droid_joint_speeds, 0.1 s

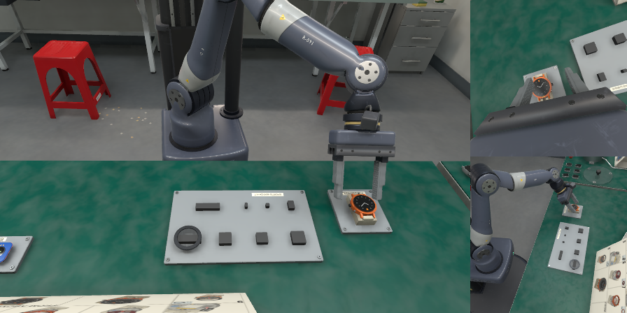R joints -42 29 77 -37 55 -111, 539 288 75, 61 -12 -78, -18 -98 1, 66. Torso joints 284. Camera 861 -35 513, -71 16 -68, 19 98 4

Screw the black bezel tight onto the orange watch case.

[0.54, -0.22, 0.12, 0.70, 0.10, -0.73, 0.40, 0.000]
